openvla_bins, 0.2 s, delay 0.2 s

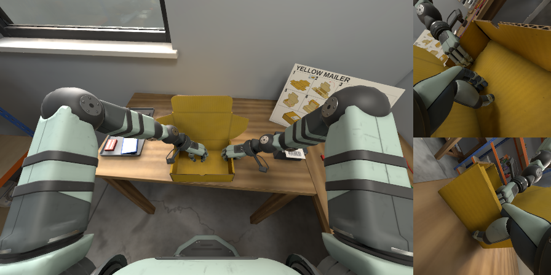R 100 98 692, -15 43 89, -99 -12 -11, 10, tips 11 26 105, 17 47 104, 4 49 104, -11 49 102. L -37 101 697, 1 60 80, -100 4 -1, 21, tips 14 -22 104, 18 -56 105, 3 -56 105, -10 -57 102. Base. Head 0 52. Camera 623, 0 -62 -78

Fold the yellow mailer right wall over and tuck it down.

127 134 135 128 127 128 0 128 128 128 128 128 128 128 128 128 128 128 128 128 128 127 128 128 128 86 127 127 128 128 128 128 128 128 128 128 128 128 128 128 128 128 128
